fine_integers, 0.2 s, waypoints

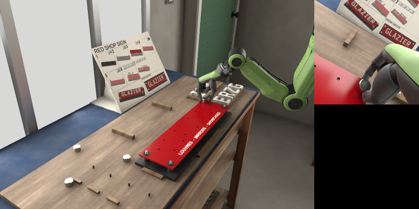R 476 -209 67, 3 8 -100, 94 -34 0, 8, tips 6 30 123, 18 62 125, 7 44 73, -10 41 65. Base. Camera 408 878 579, 22 -86 -45, -97 -25 1
47648,-20890,6669,-25256,-17750,-1072,774,615,3028,12342,1850,6195,12527,677,4408,7288,-1005,4097,6469,0,0,0

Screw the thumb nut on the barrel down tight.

47565,-20947,6771,-25298,-17691,-1062,1737,1230,2325,12469,1798,6758,12607,676,4406,7217,-1004,4097,6479,-4,0,0
